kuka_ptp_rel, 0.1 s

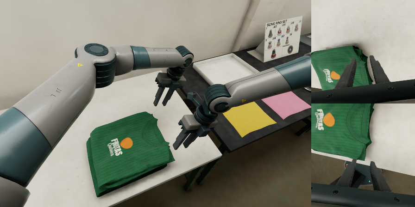R joints 98 39 -124 129 -95 45 -114, 423 -104 161, -11 33 -94, 32 -88 -35, 40. L joints 86 -6 -106 56 92 -95 -99, 653 -24 161, -11 33 -94, 31 -88 -34, 40. Torso joints 813. Base. Head 0 48. Camera 136 -2 736, 67 0 -75, 0 -100 0

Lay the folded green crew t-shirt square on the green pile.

R: PTP_REL {A1 0.74, A2 -0.07, A3 0.19, A4 0.71, A5 -0.22, A6 0.76, A7 0.76}
L: PTP_REL {A1 0.53, A2 0.65, A3 0.46, A4 1.14, A5 -0.03, A6 0.22, A7 0.16}
